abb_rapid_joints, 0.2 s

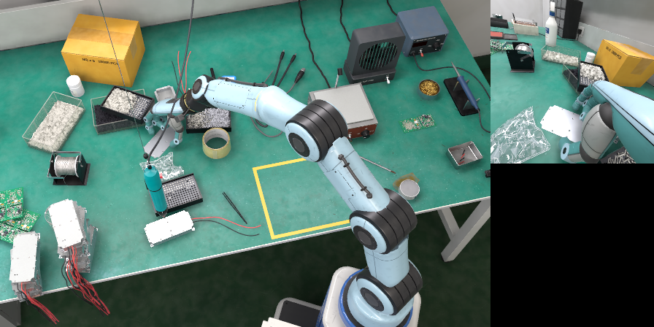R joints -60 19 32 73 53 31 -47, 528 733 16, -34 10 -93, 28 96 0, 41, tips 18 15 142, 18 96 143, 7 52 89, -12 48 78, -26 47 71. Camera -301 192 1438, 49 16 -86, 30 -95 -1
MoveAbsJ [-60.2,19.5,32.3,73.1,52.6,31.5,-46.6], vmax, fine, tool0;
g_MoveTo 41.1;
Set_thumb [18.3,15.0,141.6];
Set_index [18.3,96.3,142.6];
Set_middle [7.3,51.7,88.8];
Set_ring [-11.8,47.8,78.4];
Set_little [-25.6,46.7,70.9];

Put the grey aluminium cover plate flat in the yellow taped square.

MoveAbsJ [-60.2,19.7,33.1,72.9,53.8,30.9,-47.9], vmax, fine, tool0;
g_MoveTo 41.4;
Set_thumb [18.3,14.9,141.7];
Set_index [18.4,96.7,142.0];
Set_middle [7.6,52.0,89.0];
Set_ring [-11.9,47.2,78.3];
Set_little [-25.0,46.5,71.6];
